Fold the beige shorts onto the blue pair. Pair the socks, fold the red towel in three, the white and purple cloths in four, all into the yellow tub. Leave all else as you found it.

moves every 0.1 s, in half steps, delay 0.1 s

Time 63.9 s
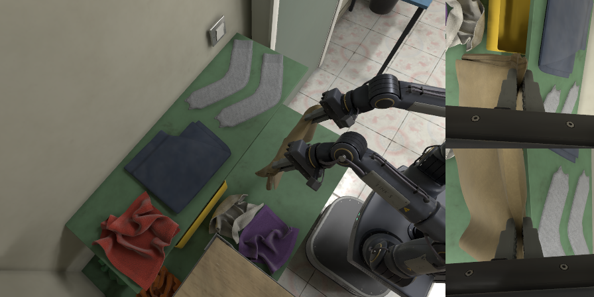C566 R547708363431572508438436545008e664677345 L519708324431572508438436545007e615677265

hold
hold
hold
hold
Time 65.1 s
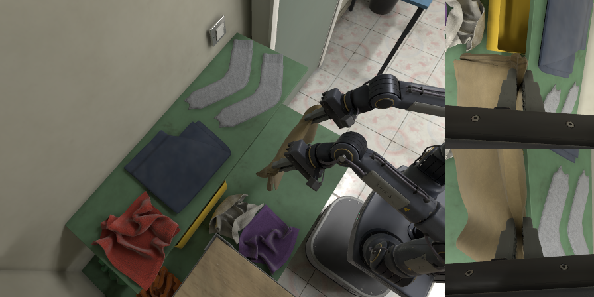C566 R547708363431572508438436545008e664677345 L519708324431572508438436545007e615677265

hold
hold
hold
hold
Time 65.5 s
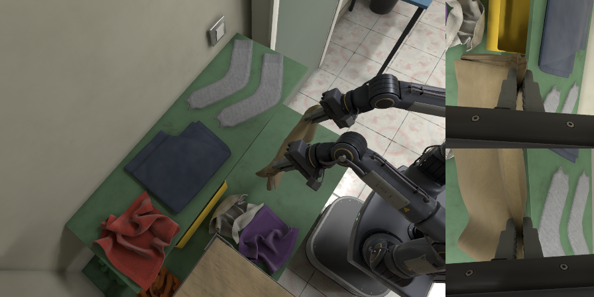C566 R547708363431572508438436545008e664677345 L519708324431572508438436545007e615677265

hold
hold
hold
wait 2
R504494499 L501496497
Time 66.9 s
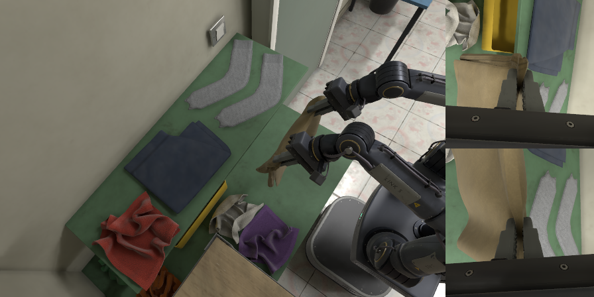C566 R547694363431572508438436545008e663666344 L519694324431572508438436545007e615666266

R502456499e500458500 L501456497e500458500
R502458499e500458500 L501458497e500458500
R502456499e500456500 L504456499e501456502
R504456499e500458500 L504456499e501458502
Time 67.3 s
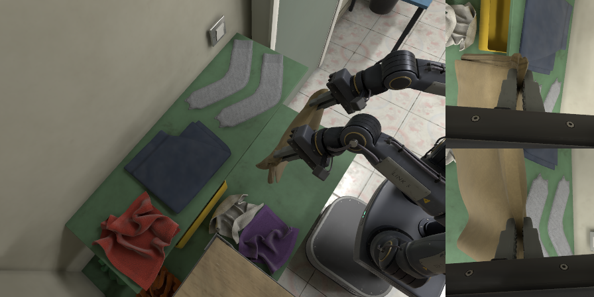C566 R547685363431572508438436545008e663657344 L519685324431572508438436545007e615656266

R504458499e500458500 L501460497e501458502
R504470499e502458499 L501470497e502458499
R502484499e502474499 L502484499e502474499
Re500494500
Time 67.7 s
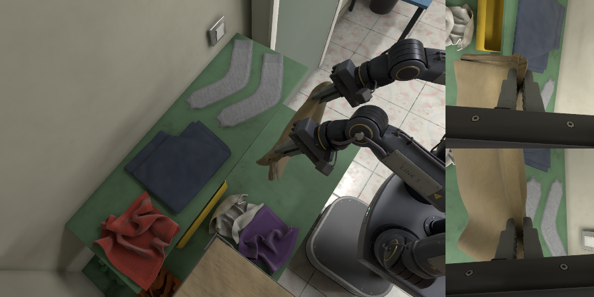C566 R547677363431572508438436545008e663647344 L519677324431572508438436545007e615647266

hold
R504496499
L503496497
hold
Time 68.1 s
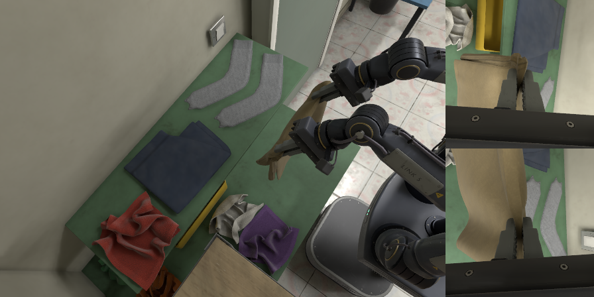C566 R547677363431572508438436545008e664647344 L519677325431572508438436545007e615647266

hold
hold
hold
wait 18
R500490500504500505500 L499490498504498505500
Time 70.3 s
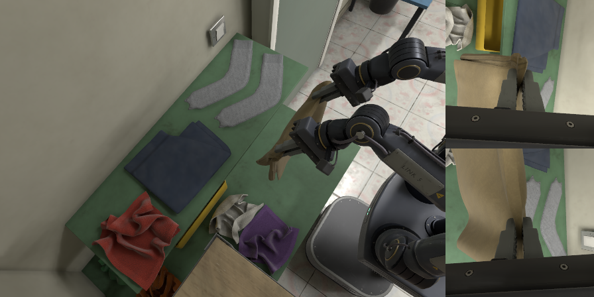C566 R547677363431572508438436545008e664647344 L519677324431572508438436545007e615646266

R498482501507500508500 L497482499508498510500
R496470499511500513500 L496470499511500513500
R496464499514500517500 L491464499512500517500
R496468499513500515500 L491468499509498516500
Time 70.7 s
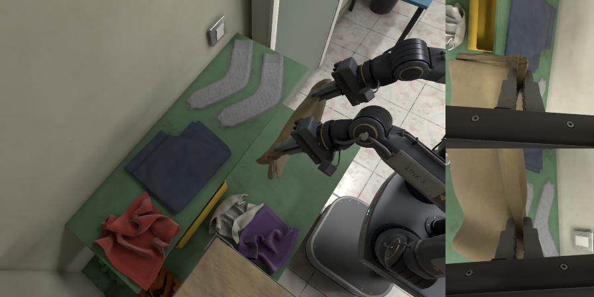C566 R546673363427568511442431542008e665647344 L518674325427568511442431542007e616646264

R498476501510500511500 L496478499508498512500
L499486498
R502494499 L501494497503500503500
hold
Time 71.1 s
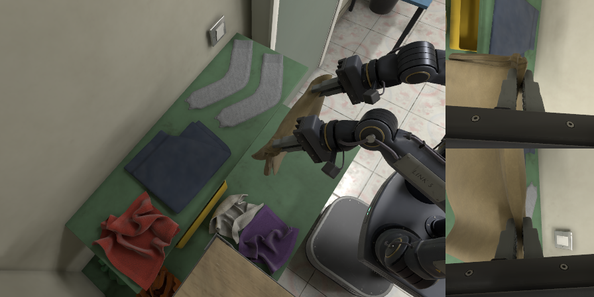C566 R545669363422561515448424537008e667646344 L517669325422561514447424538007e618646262

hold
hold
hold
hold
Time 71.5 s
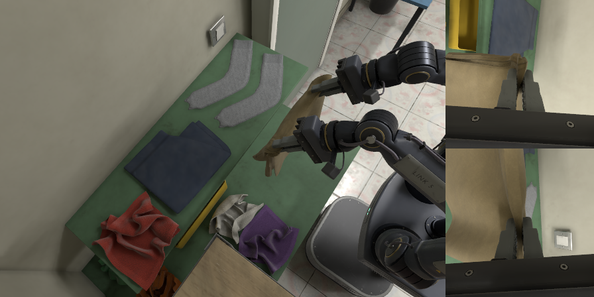C566 R545669363422561515448424538008e667646343 L517669325422561514448423537007e618646262

hold
hold
B502505500
B506518499
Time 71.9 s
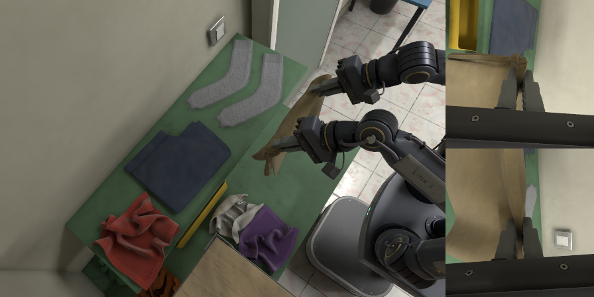C566 R545669363422561515448424538008e667646343 L517669325422561514448423537007e618646262

B510532498
B513540498
B513540498
B510530499
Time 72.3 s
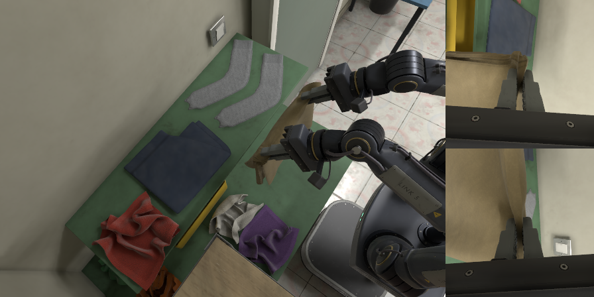C566 R535669356422561515448424538008e657646336 L507669318422561515448423537007e607646255

B505514499
B509502500
B521499500
B537500500
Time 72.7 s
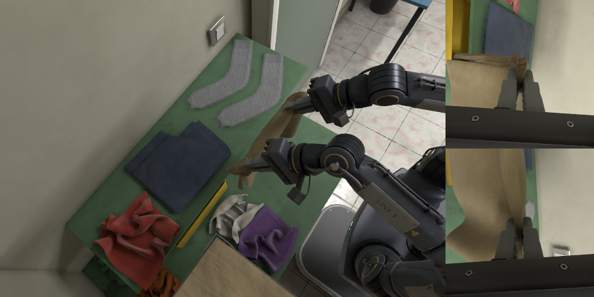C566 R528668352422561516448423538007e650646332 L500668313422560515448423538007e600646250

B548502500
B553503500
B551502500
B543501500
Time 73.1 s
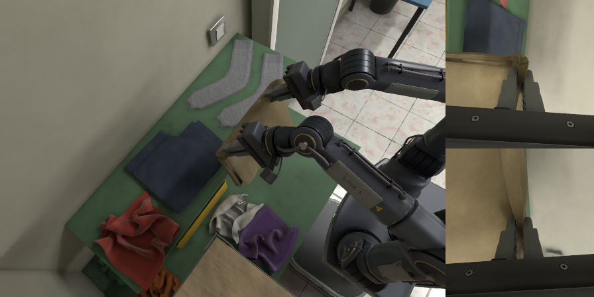C566 R511669363422561515448424538007e634646342 L483669325422561515448423538007e584646261

B530501500
B515501500
hold
hold
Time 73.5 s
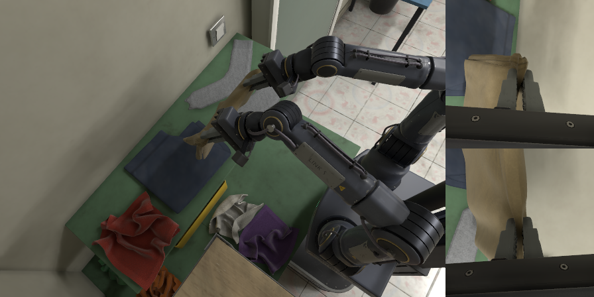C566 R500669371422561515448424538007e623646350 L471669333422561515448424538007e573646268

hold
hold
L496500501
hold
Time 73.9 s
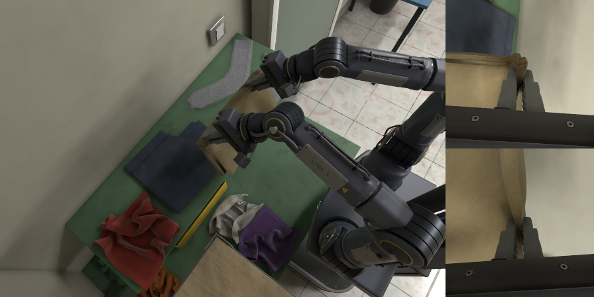C566 R501669371422561515448424538008e623646350 L472669332422561515448423538007e573646269

hold
hold
hold
hold
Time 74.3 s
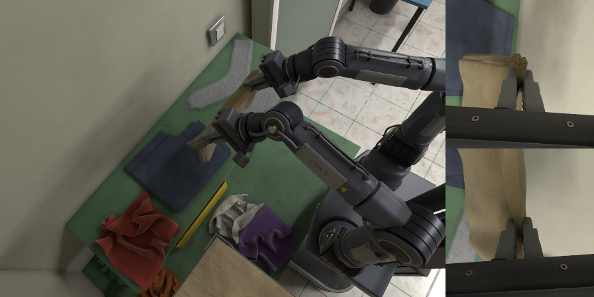C566 R500669371422561515448424538007e622646350 L472669332422561515448423538007e573646269

hold
hold
hold
hold
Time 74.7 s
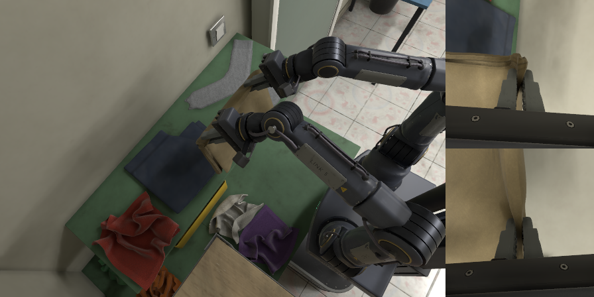C566 R500669371422561515448424538008e622646350 L472669332422561515448423538007e573646269

hold
hold
hold
hold
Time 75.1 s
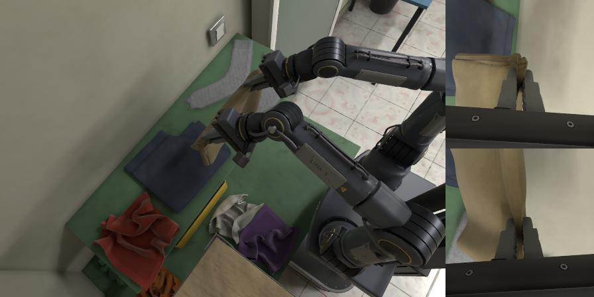C566 R500669371422561515448424538007e622646350 L472669332422561515448423538007e573646269

hold
hold
hold
hold
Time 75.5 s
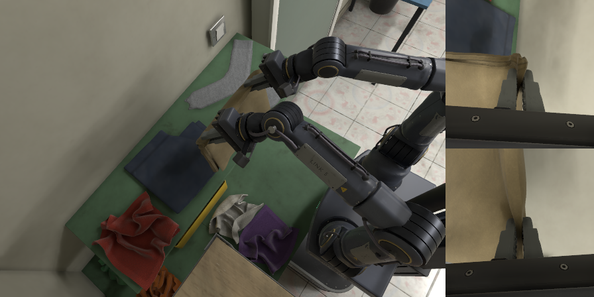C566 R500669371422561515448424538007e622646350 L472669332422561515448423538007e573646269

hold
hold
hold
hold
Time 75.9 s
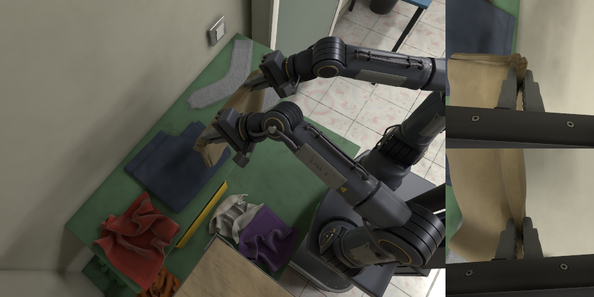C566 R500669371422561515448424538007e622646350 L472669332422561515448423538007e573646269

hold
hold
hold
hold
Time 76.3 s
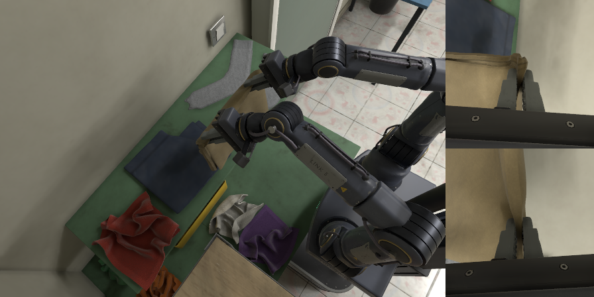C566 R500669371422561515448424538007e622646350 L472669332422561515448423538007e573646269

hold
hold
hold
hold
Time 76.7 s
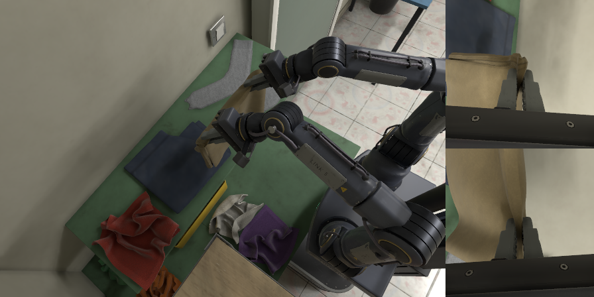C566 R500669371422561515448424538007e622646350 L472669332422561515448423538007e573646269

hold
hold
hold
hold
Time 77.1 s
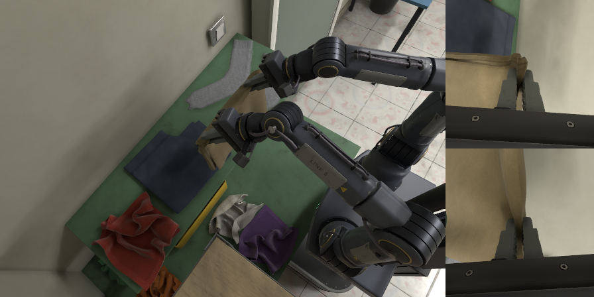C566 R500669371422561515448424538007e622646350 L472669332422561515448423538007e573646269

hold
hold
hold
hold
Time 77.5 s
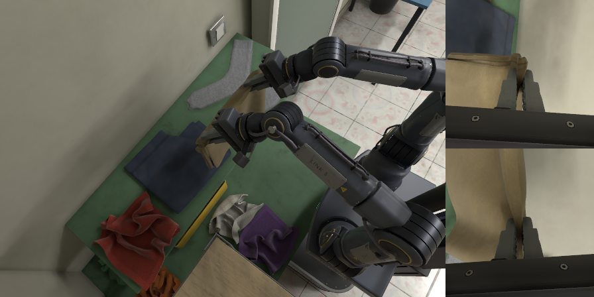C566 R500669371422561515448424538007e622646350 L472669332422561515448423538007e573646269

hold
hold
hold
hold
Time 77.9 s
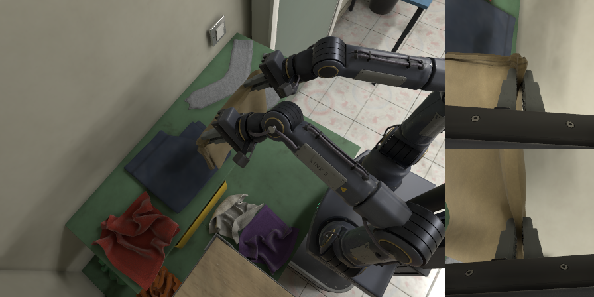C566 R500669371422561515448424538007e622646350 L472669332422561515448423538007e573646269

hold
hold
hold
hold
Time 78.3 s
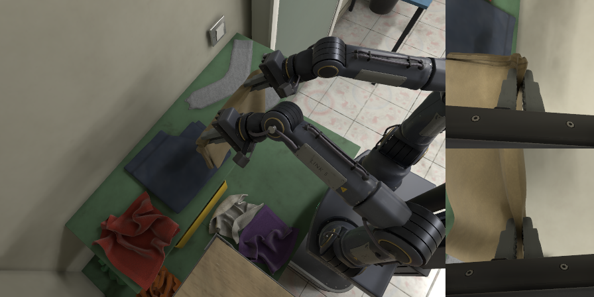C566 R500669371422561515448424538007e622646350 L472669332422561515448423538007e573646269

hold
hold
hold
hold
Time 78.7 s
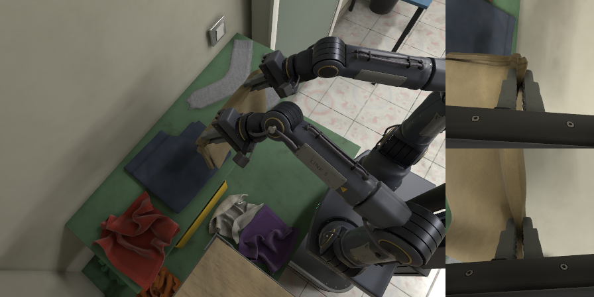C566 R500669371422561515448424538007e622646350 L472669332422561515448423538007e573646269

hold
hold
hold
hold
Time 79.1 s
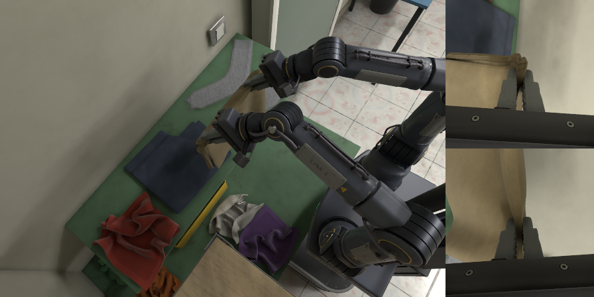C566 R500669371422561515448424538007e622646350 L472669332422561515448423538007e573646269

hold
hold
hold
hold
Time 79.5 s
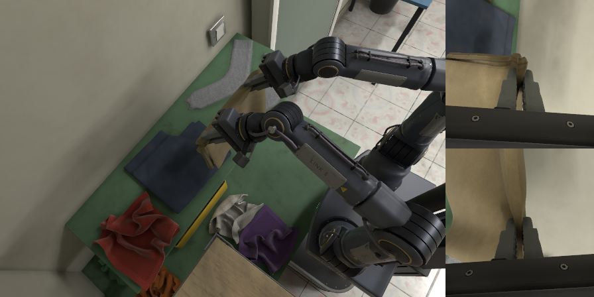C566 R500669371422561515448424538007e622646350 L472669332422561515448423538007e573646269

hold
hold
hold
hold
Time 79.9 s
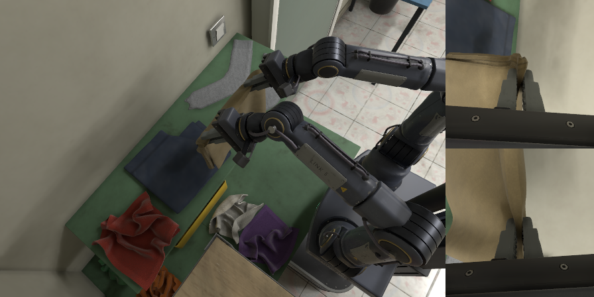C566 R500669371422561515448424538007e622646350 L472669332422561515448423538007e573646269

hold
R492498496501500502500 L492498496501500502500
R481498494503500503500 L483498493501500504500
R470498491504500507500 L470498491504498507500
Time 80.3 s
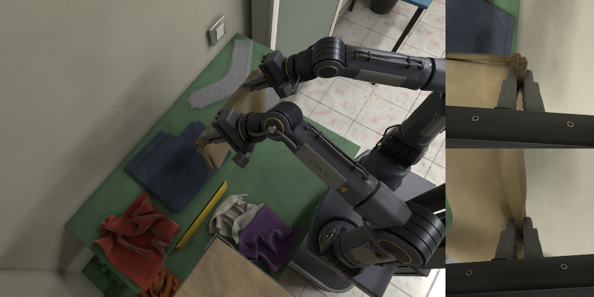C566 R500669371422560515448423538007e622646350 L471669332422560515448423538007e572646269

R463498491505498509500 L461498490507498508500
R459498490505498509500 L456498489505500509500
R457498491505500509500 L458498488505500509500
R457498491507500508500 L456498489505498509500
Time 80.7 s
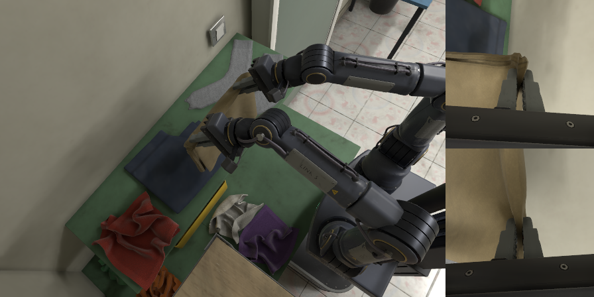C566 R491669369419556516452420535007e616647347 L463669330419556517452420535007e570646270

R460498492507498508500 L457498491506498511500
R460498494505498509500 L458498493506498511500
R461500496505500509500 L460500494505498509500
R459500497506500511500 L458500495505500509500
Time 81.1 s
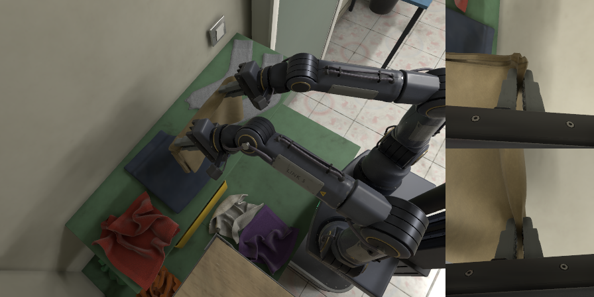C566 R481669367416551518456416532007e608648344 L453669328415550518457416532007e567646272

R458500495506498511500 L458500495507500508500
R459498497505498509500 L460500494507498508500
R460498498505498509500 L459500497505498509500
R462500500507500508500 L460500498505498509500
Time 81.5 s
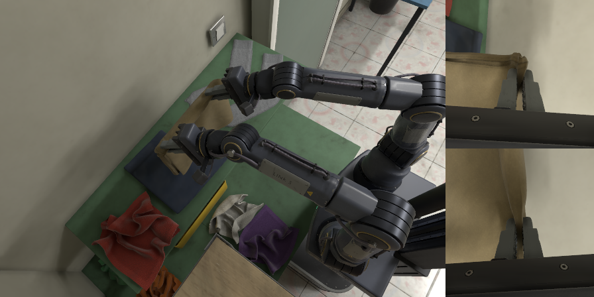C566 R472670366412545519461412528007e600651343 L444670327413545519461412528007e562647276

R460500500508500510500 L460500498506498511500
R462500500506498511500 L460500498506500511500
R462500500505498509500 L460500500505500509500
R461500502505498509500 L462500500505498509500
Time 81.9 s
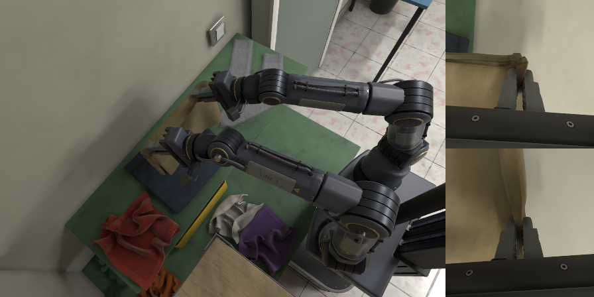C566 R463670366410539520466409525007e593654342 L435670327410539519466409525007e557648280

R461500504505500509500 L460500500505498509500
R463500504507500508500 L461502502505498509500
R463500504507498508500 L461502502507498508500
R462502506505498509500 L461502504507500508500
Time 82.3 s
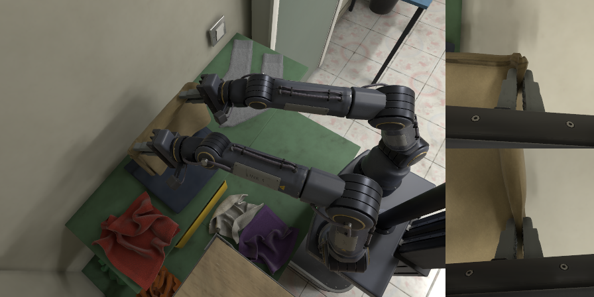C566 R453671366408533520472406521007e585658341 L425671328408533520472406521007e552650285

R460502507506500511500 L461502504506500511500
R460502507506500511500 L461504504506498511500
R462502506505498509500 L460504507505498509500
R463504510505498509500 L461504509505498509500
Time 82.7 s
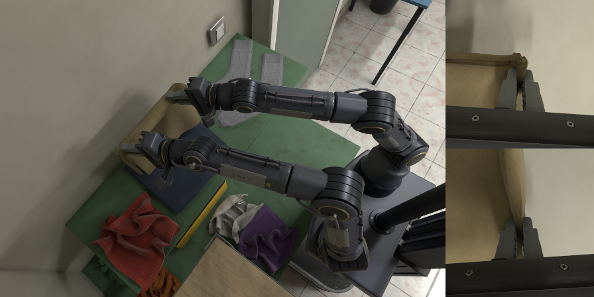C566 R443673367406526521477404517007e576663342 L415673328406526521477404517007e545653290

R463504510507498508500 L462506506505498509500
R463504510507500508500 L463506508507498508500
R463504510505500509500 L461504509507498508500
R463506510505498509500 L461506511505498509500
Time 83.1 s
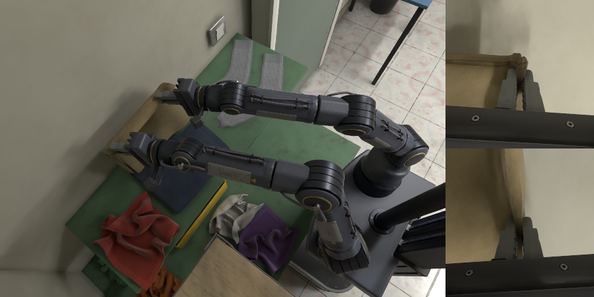C566 R434674369404520521482402513007e568670344 L406674330404520520482402512007e538657296

R464504512505498509500 L463506510505498509500
R472502511505500509500 L471504509504500507500
R482500508504500507500 L481502506504500505500
R495496504 L492498501
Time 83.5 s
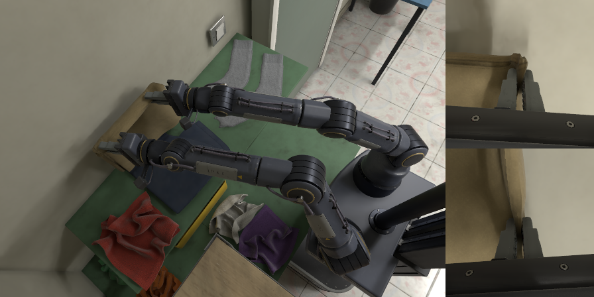C566 R426677371403514520487401510007e560679347 L397677333403515520487401509007e531663300

R503496501
hold
hold
hold
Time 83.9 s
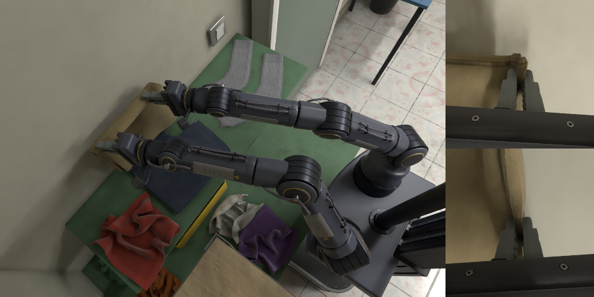C566 R424676372403513520489401508007e558681348 L396677333403514521488401508007e529664301

hold
hold
hold
hold
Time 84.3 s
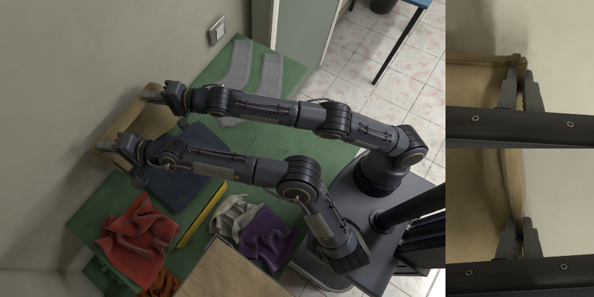C566 R424676372403513520489401508007e558681348 L396677333403514521488401508007e529664301

hold
hold
hold
hold
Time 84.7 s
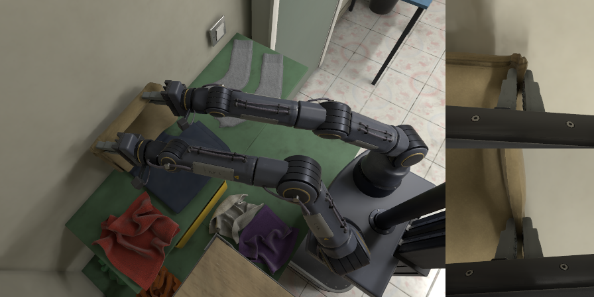C566 R424676372403513520489401508007e558681348 L396677333403514520488401508007e529664301

hold
hold
hold
hold
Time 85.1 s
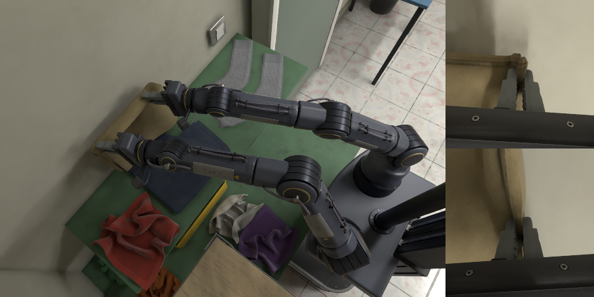C566 R424676372403513520489401508007e558681348 L396677333403514520488401508007e529664301

hold
hold
hold
hold
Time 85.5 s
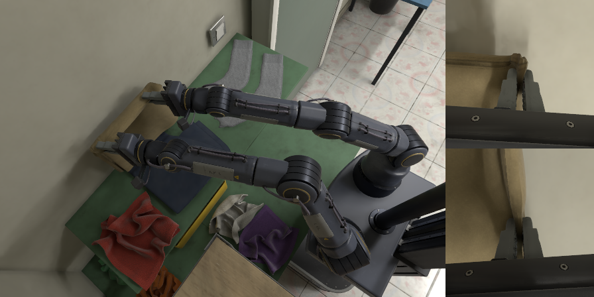C566 R424676372403513520489401508007e558681348 L396677333403514520488401508007e529664301

hold
hold
hold
hold
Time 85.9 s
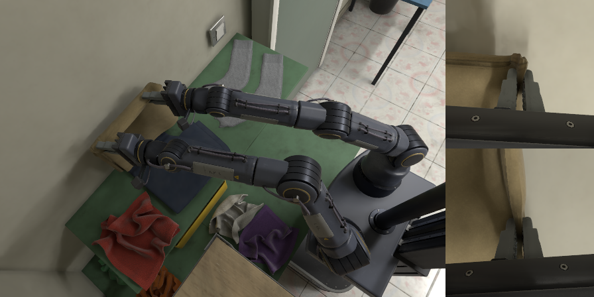C566 R424676372403513520489401508007e558681348 L396677333403514520488401508007e529664301

R505498503 L504498501
R508504499500500500500 L506504498
R512514498499500498500 L510512497498500501500
R515522493497502497500 L513520494497500497500
R518526492496502495500 L516528491496502495500
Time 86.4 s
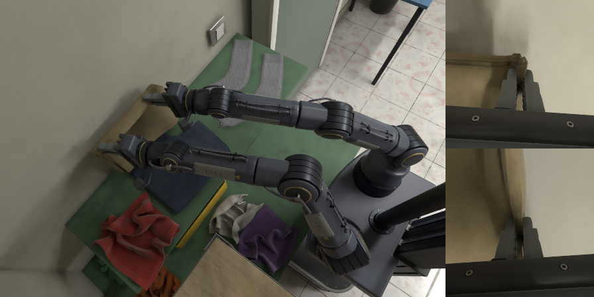C566 R425679371403514520487401509007e559680347 L397679332403514521487401509007e530664301

R520528491496502493500 L518530490496502493500
R522528489495502491500 L520528489496502493500
R522530489495502491500 L521526487494500494500
R523526486494502494500e510490480 L522526484493500492500
